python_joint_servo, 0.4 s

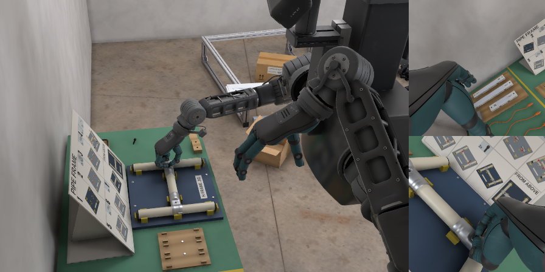R joints -23 50 8 116 49 -54 -1, 428 -387 797, -1 -1 -100, 96 28 -1, 0, tips 17 36 106, 19 55 108, 6 43 71, -10 40 63. L joints 120 71 -56 135 108 -110 66, 293 245 1296, 0 0 -100, -100 0 0, 96, tips 15 12 123, 21 -106 124, 4 -106 125, -13 -107 122. Torso joints 339. Base. Camera 544 908 1848, -15 -80 -58, -99 17 2
right.servo_j([-0.396, 0.879, 0.131, 2.033, 0.861, -0.943, -0.011])
right.gripper.move(0.000)
right.move_thumb(0.017, 0.036, 0.106)
right.move_index(0.019, 0.055, 0.108)
right.move_middle(0.006, 0.043, 0.071)
right.move_ring(-0.010, 0.040, 0.063)
left.servo_j([2.088, 1.247, -0.972, 2.358, 1.891, -1.927, 1.159])
left.gripper.move(0.096)
left.move_thumb(0.015, 0.012, 0.123)
left.move_index(0.021, -0.106, 0.124)
left.move_middle(0.004, -0.106, 0.125)
left.move_ring(-0.013, -0.107, 0.122)
torso.move(0.339)
base.move(0.000, 0.000, 0.000)

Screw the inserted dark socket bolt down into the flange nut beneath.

right.servo_j([-0.269, 0.456, 0.059, 2.146, -0.005, -1.407, 0.831])
right.move_thumb(0.018, 0.042, 0.104)
right.move_index(0.020, 0.047, 0.104)
right.move_middle(0.006, 0.044, 0.067)
right.move_ring(-0.010, 0.042, 0.059)
left.servo_j([2.090, 1.244, -0.972, 2.355, 1.892, -1.929, 1.159])
torso.move(0.338)
